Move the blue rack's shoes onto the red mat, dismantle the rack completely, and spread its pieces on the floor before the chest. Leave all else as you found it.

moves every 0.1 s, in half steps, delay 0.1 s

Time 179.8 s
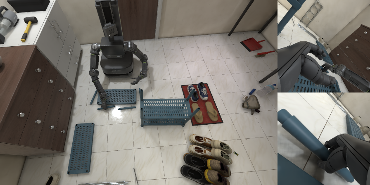C561 R380887406500600493502493400005t512528603i522547604m504544604r492536547l482535543e348814493 L463828471400500491491500600055t513495605i520427606m505427606r492466556l482467550e503836572

Rt500485501i500514500m500518500r500499503l500500502
Rt501484502i500515501m500518501l500499503
Ri499511501m501512501r500498506l501498505
Rt501495501r500499503l500499503
Rt500501500i499502500
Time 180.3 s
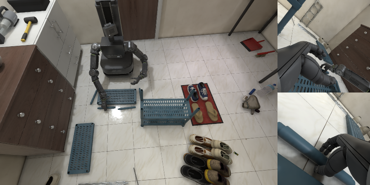C561 R380887406500600493502493400039t512512604i521563605m505564605r492534551l482533547e348814493 L463828471400500491491500600055t513495605i520427606m505427606r492466556l482467550e503836572

Rr500500502l500500501
Ri499500500m500501500
Rl501500501
Rr500500502l501500501
R500496500
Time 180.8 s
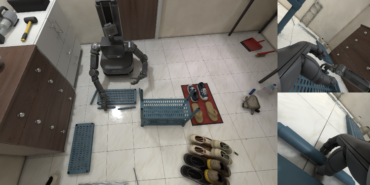C561 R380887406500600493502493400038t513514604i520564605m505565606r492534554l482533549e348814493 L463828471400500491491500600055t513495605i520427606m505427606r492466556l482467550e503836572

Rl500500501
hold
R500496500
R500494500
R500480500
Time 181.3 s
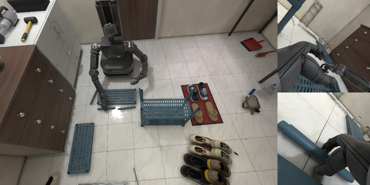C561 R380886405500600493502493400038t513514604i520564605m505565606r492534555l482533550e347814493 L463828471400500491491500600055t513495605i520427606m505427606r492466556l482467550e503836572

R501462502499498498500
R500448504494492497500e445484501
R504442511489482492500
R512446525485474485500
R523450540483470478500
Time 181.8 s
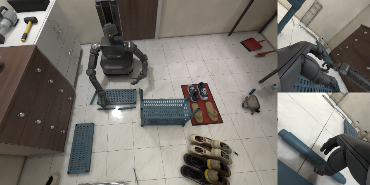C561 R380878406503599489508489401038t512514604i520564605m505565606r492534555l482533550e340812493 L463828471400500491491500600055t513495605i520427606m505427606r492466556l482467550e503836572

R532456553485468469500
R540458563491468464500
R545460569498470460500
R550462573502472458500
R553464574505474456500
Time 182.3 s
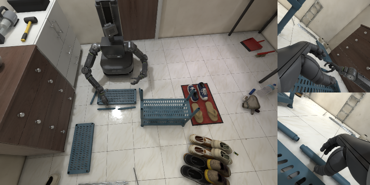C561 R389868418528595485525477406038t512514604i520564605m505565606r492534555l482533550e324812500 L463828471400500491491500600055t513495605i520427606m505427606r492466556l482467550e503836572

R555464574509476454500
R557468573513480454500
R559470572516482454500e479470496
R560472570518482455500e488464486
R561472569518484455500e494458478
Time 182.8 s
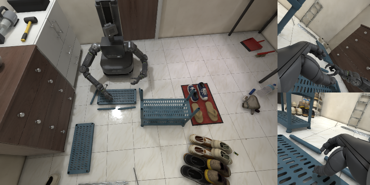C561 R400862432556583496531474408038t512514604i520564605m505565606r492534555l482533550e316810503 L463828471400500491491500600055t513495605i520427606m505427606r492466556l482467550e503836572

R560474567521488456500e500458472
R560474567523490455500e509460472
R561476564524492457500e516474475
R563478563524494457500
R565478562524496457500
